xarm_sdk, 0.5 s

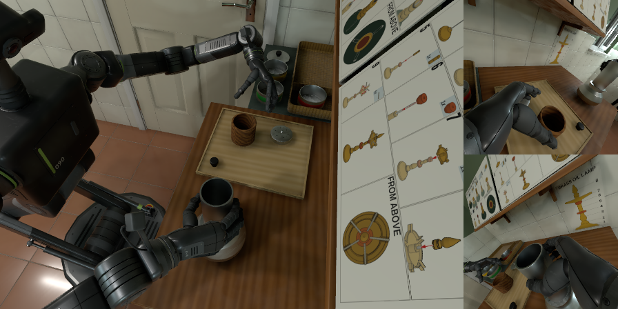R 547 -82 221, -5 92 -39, 100 7 4, 60, tips 20 11 124, 23 86 125, 6 86 125, -12 84 121, -28 81 109. L 540 339 133, -21 -79 -57, -97 26 0, 96, tips 15 10 124, 21 -104 125, 4 -105 126, -12 -105 122, -28 -103 103. Base. Camera 643 -343 760, -14 58 -80, 97 26 2
right.set_servo_cartesian([547.4, -82.1, 221.3, 174.2, -67.0, 99.6])
right.set_gripper_position(532)
right.move_thumb(20.4, 10.9, 124.5)
right.move_index(23.0, 86.0, 125.5)
right.move_middle(5.7, 85.9, 125.3)
right.move_ring(-11.8, 83.7, 121.3)
right.move_little(-27.5, 81.4, 109.3)
left.set_servo_cartesian([539.6, 338.8, 133.1, 179.7, -55.3, -104.6])
left.set_gripper_position(850)
left.move_thumb(14.8, 10.1, 123.6)
left.move_index(21.1, -103.8, 124.9)
left.move_middle(4.4, -104.9, 125.6)
left.move_ring(-12.3, -104.7, 121.6)
left.move_little(-27.9, -102.8, 103.1)
base.move(0.0, 0.0, 0.0)

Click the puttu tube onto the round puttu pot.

right.set_servo_cartesian([548.5, -80.3, 228.0, 178.7, -66.2, 95.5])
right.set_gripper_position(402)
right.move_thumb(19.1, 54.8, 111.5)
right.move_index(19.9, 61.1, 121.7)
right.move_middle(4.4, 71.3, 123.1)
right.move_ring(-11.3, 78.5, 121.3)
right.move_little(-27.5, 81.5, 109.3)
left.set_servo_cartesian([541.3, 338.7, 132.8, 179.6, -55.4, -104.5])
left.move_thumb(14.9, 10.1, 124.0)
left.move_index(21.1, -103.8, 125.0)
left.move_little(-27.9, -103.0, 103.4)
